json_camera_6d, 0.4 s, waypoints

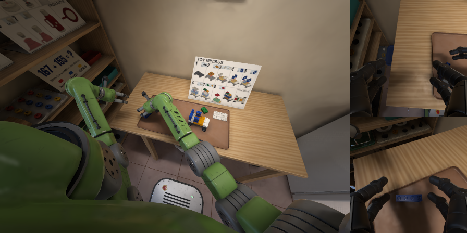R -197 -59 779, -55 6 83, 60 -66 45, 77, tips 18 -46 147, 18 46 146, -18 46 147, -18 -46 146. L -341 -111 710, 12 0 99, 98 18 -12, 88, tips 18 52 147, 18 -51 147, -18 -52 146, -18 52 146. Base. Head 15 56. Camera 697, 0 -56 -83
{"right": {"position": [-0.197, -0.059, 0.779], "rotation": [-0.576, -0.747, -0.331, 0.601, -0.662, 0.449], "gripper": 0.077, "thumb": [0.018, -0.046, 0.147], "index": [0.018, 0.046, 0.146], "middle": [-0.018, 0.046, 0.147], "ring": [-0.018, -0.046, 0.146]}, "left": {"position": [-0.341, -0.111, 0.710], "rotation": [0.178, -0.984, -0.021, 0.976, 0.179, -0.122], "gripper": 0.088, "thumb": [0.018, 0.052, 0.147], "index": [0.018, -0.051, 0.147], "middle": [-0.018, -0.052, 0.146], "ring": [-0.018, 0.052, 0.146]}, "base": [0.000, 0.000, 0.000], "head": [0.266, 0.970]}

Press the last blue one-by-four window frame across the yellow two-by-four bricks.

{"right": {"position": [-0.197, -0.048, 0.795], "rotation": [-0.576, -0.747, -0.331, 0.601, -0.662, 0.449], "gripper": 0.076, "thumb": [0.018, -0.046, 0.147], "index": [0.018, 0.046, 0.146], "middle": [-0.018, 0.047, 0.147], "ring": [-0.018, -0.046, 0.146]}, "left": {"position": [-0.341, -0.111, 0.710], "rotation": [0.178, -0.984, -0.021, 0.976, 0.179, -0.122], "gripper": 0.088, "thumb": [0.018, 0.052, 0.147], "index": [0.018, -0.052, 0.147], "middle": [-0.018, -0.052, 0.146], "ring": [-0.018, 0.052, 0.146]}, "base": [0.000, 0.000, 0.000], "head": [0.267, 0.970]}
